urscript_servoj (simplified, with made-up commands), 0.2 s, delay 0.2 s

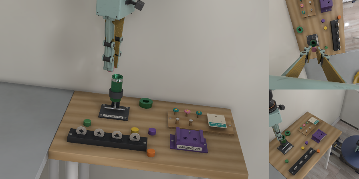R joints 32 44 89 0 46 -13, 755 -459 191, 1 0 -100, 33 94 0, 23. Torso joints 154. Camera 642 822 734, 2 -90 -44, -99 -7 10
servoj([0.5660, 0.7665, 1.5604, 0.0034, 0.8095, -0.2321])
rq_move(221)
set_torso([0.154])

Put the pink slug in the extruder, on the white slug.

servoj([0.5777, 0.7569, 1.6073, 0.0012, 0.7775, -0.2423])
rq_move(225)
